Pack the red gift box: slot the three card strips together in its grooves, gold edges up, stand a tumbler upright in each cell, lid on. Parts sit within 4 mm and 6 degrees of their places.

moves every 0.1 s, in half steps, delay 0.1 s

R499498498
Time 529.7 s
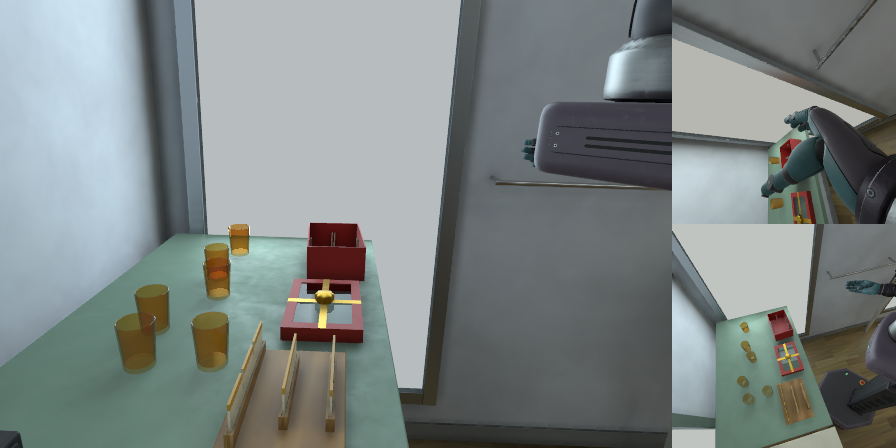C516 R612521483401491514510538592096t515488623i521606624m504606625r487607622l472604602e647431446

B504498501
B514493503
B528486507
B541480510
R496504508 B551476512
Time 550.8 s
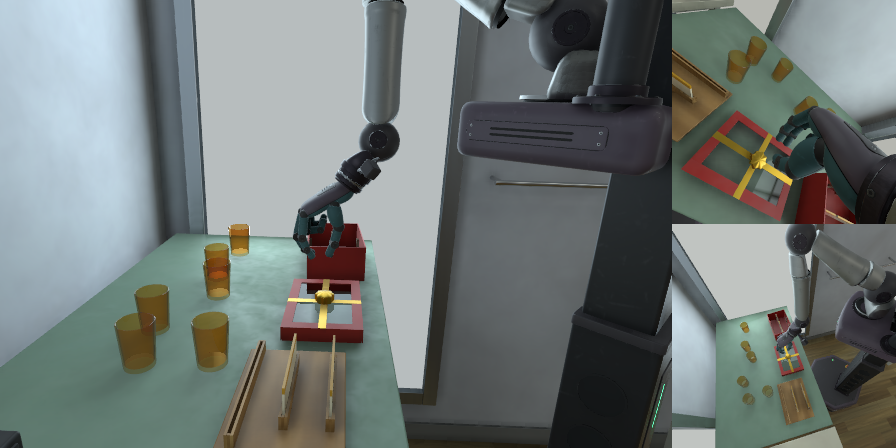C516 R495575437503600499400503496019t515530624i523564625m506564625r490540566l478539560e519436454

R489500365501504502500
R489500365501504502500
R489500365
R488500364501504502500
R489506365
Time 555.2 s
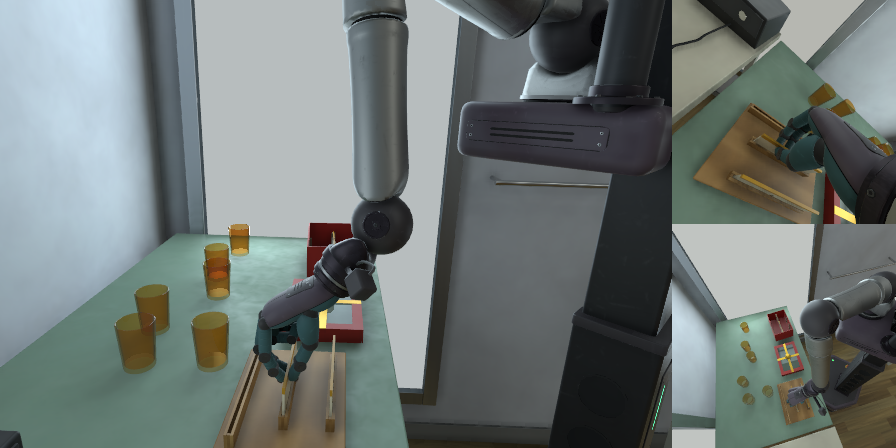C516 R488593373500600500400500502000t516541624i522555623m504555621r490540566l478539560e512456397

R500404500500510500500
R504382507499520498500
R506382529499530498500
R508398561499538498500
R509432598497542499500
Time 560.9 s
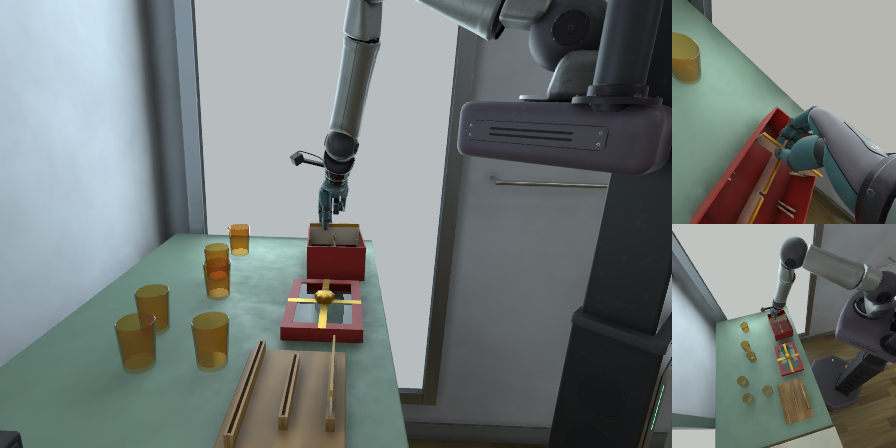C516 R497585518498599487487513598000t516541624i522555623m504554621r490540566l478539560e519450467

R502546499
R503538501
R502528499
R504516500
hold
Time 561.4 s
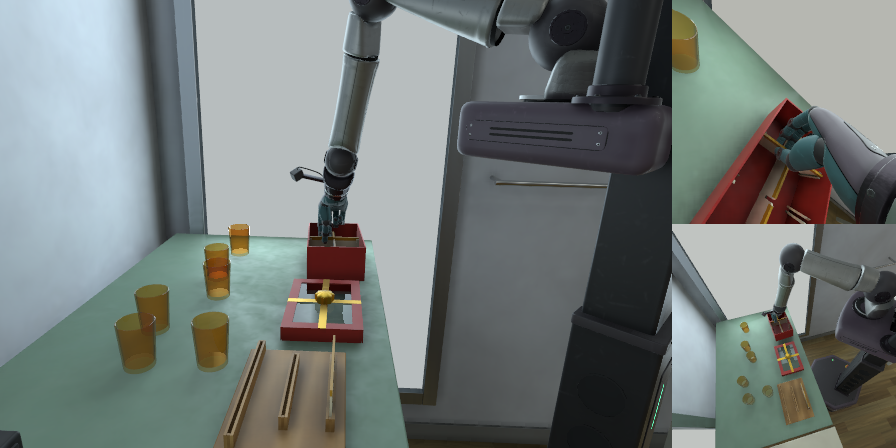C516 R497594518498599487487513598000t516541624i522555623m504554621r490540566l478539560e519457471

hold
hold
Rt500506498i500497499m501497499
Rt499500500i500499500m500499500
Rt500498500i500502500m500502500
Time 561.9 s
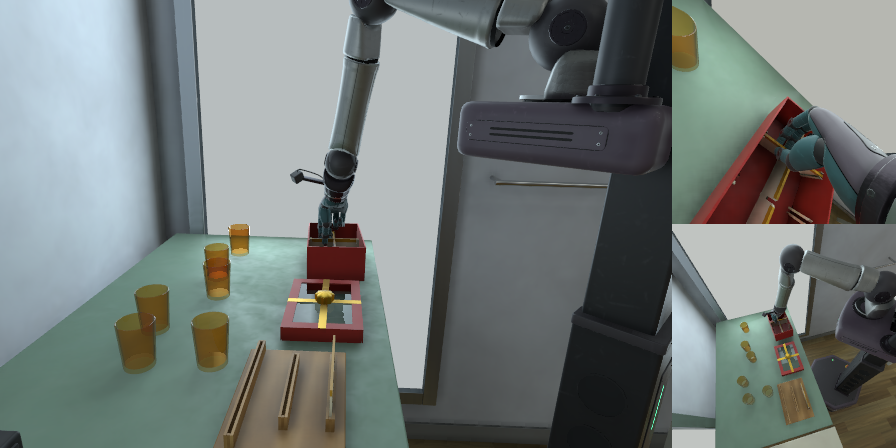C516 R497594518497599487487513598000t516540624i522555623m504554621r490540566l478539560e519457471

Rt500496500i500504500m499504500
Ri500505500m499505500
Rt500495500m500503501
Rt500493500i501502501m501503502
Rt499494500i501502502m502504503
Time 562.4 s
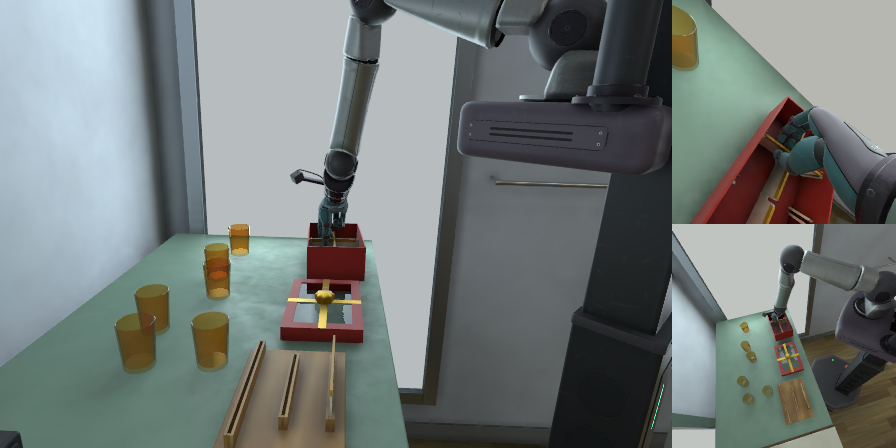C516 R497595518497599487487513598011t516534624i522561623m504559622r490540566l478539560e519457471

Ri501502502m502504503
R503490501t499498500i501502501m502503502
R503476501m501502501
R503462501i501501500
R502454499
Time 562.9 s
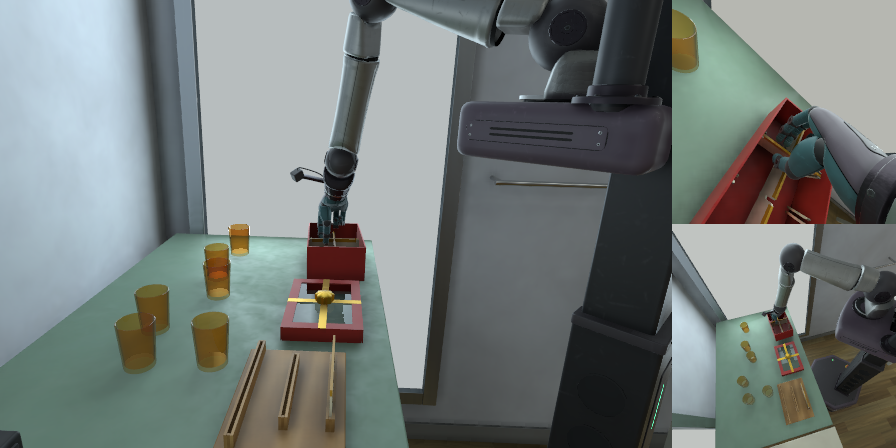C516 R496592518497599487487513598019t515530624i524563625m506564625r490540566l478539560e519454470

R504452500
R503452498
R504452500
R504452500
R507454484500494500500
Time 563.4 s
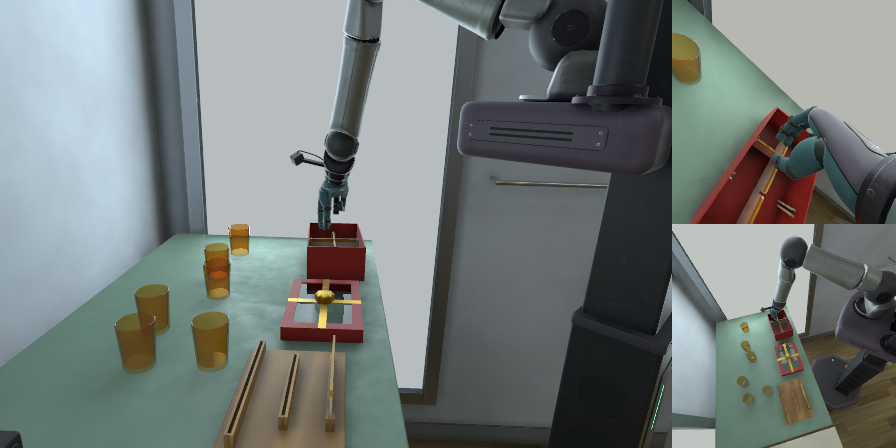C516 R496581518497599487487513598019t515530624i524564625m506564625r490540566l478539560e518447463

R507460455500482500500
R508468422503472501500
R508480391504466502500
R504488370505462504500
R504494359502462503500
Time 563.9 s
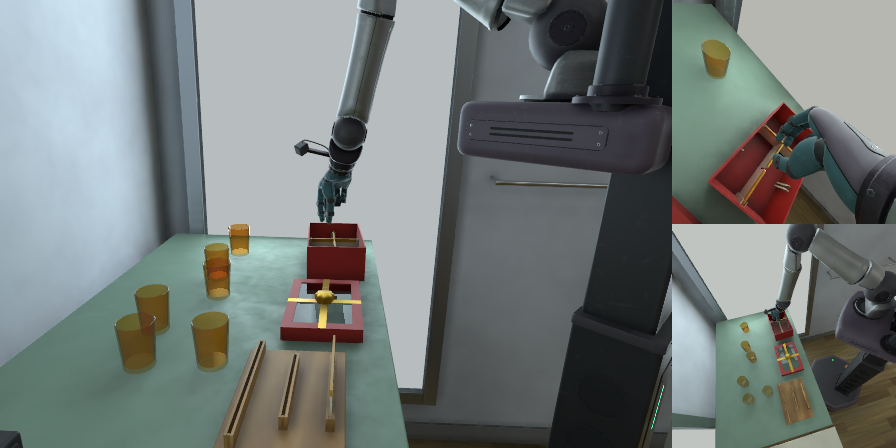C516 R498575499499599489466510594019t515530624i524564625m506564625r490540566l478539560e527436469

R504498356502460503500
R507500356502462503500
R509500355502462503500
R509500355501462502500
R509498355503462501500
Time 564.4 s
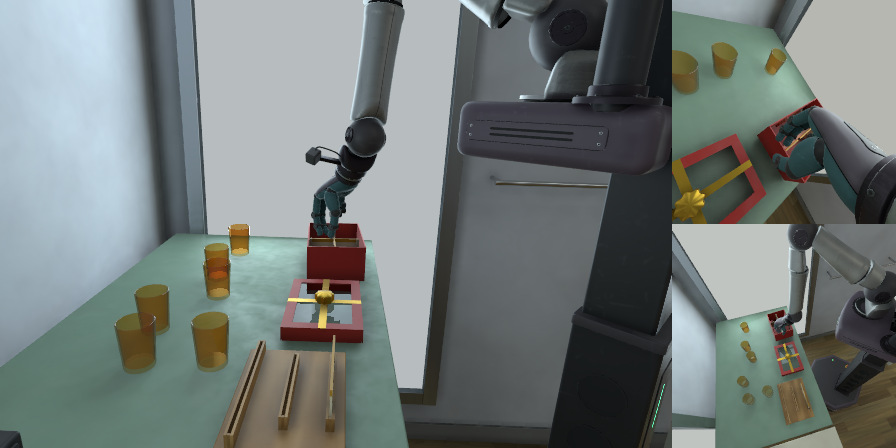C516 R499575468501600491441508581019t515530624i524564625m506564625r490540566l478539560e525435465

R508498358503462501500
R508500358504462502500
R510500357502462503500
R510500357502462503500
R510498357502462503500
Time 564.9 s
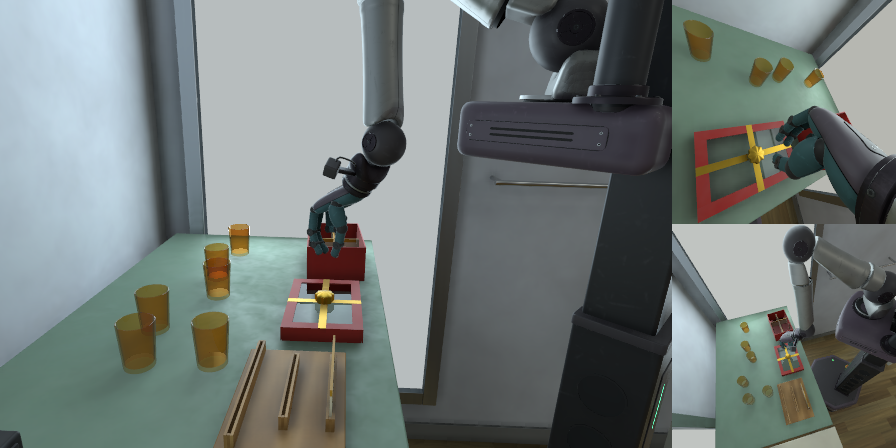C516 R500575440501600494423505563019t515530624i524564625m506564625r490540566l478539560e517438451

R510498357503462501500
R510500357503462501500
R510500357503462501500
R508500358504460502500
R508502358502460503500
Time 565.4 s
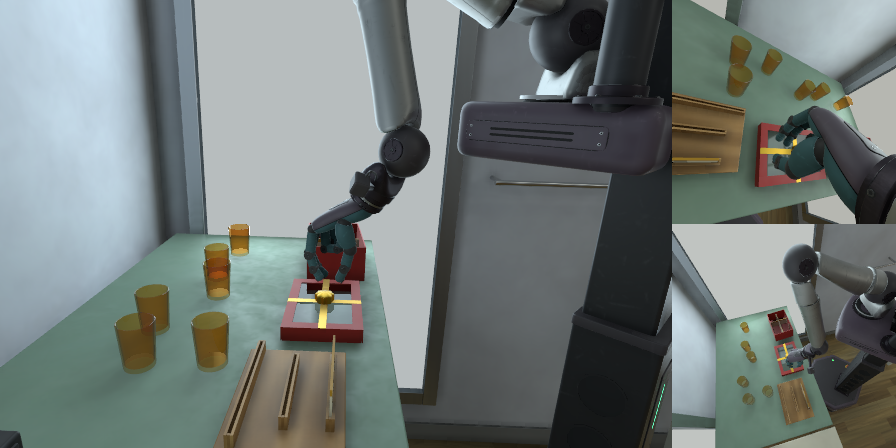C516 R501575407502600497407502536019t515530624i524564625m506564625r490540566l478539560e512441431

R508510358502460503500
R509522360501462502500e491536411
R509532364504462502500e493546410
R508538377504466502500
R507536401504472502500
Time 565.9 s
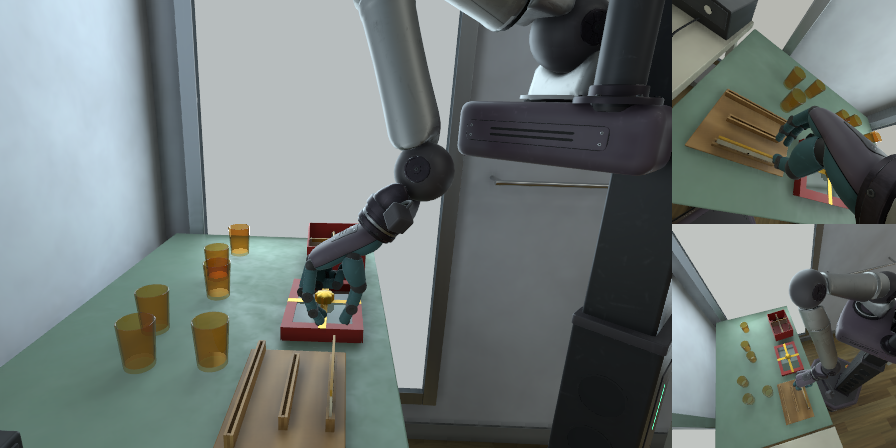C516 R502580381501600500401501511019t515530624i524564625m506564625r490540566l478539560e511449411

R505528433501480502500
R505516466
hold
hold
hold
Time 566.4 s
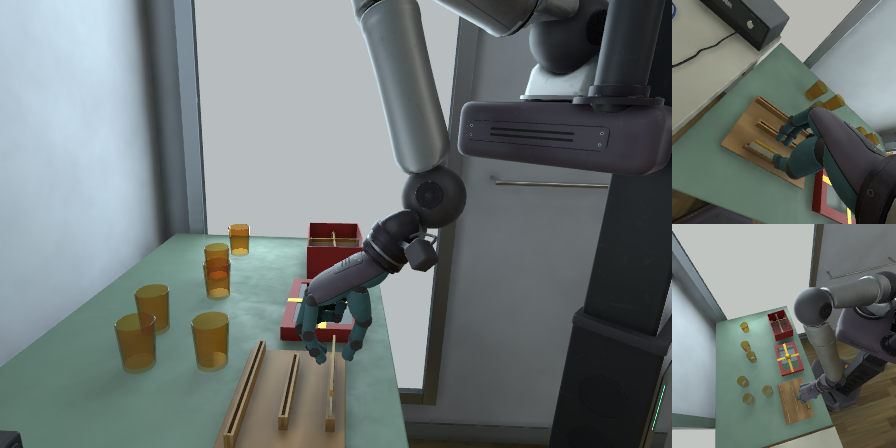C516 R503584372500600500400500503019t515530624i524564625m506564625r490540566l478539560e511453405

hold
hold
R500498500
R498498501
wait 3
R504518502
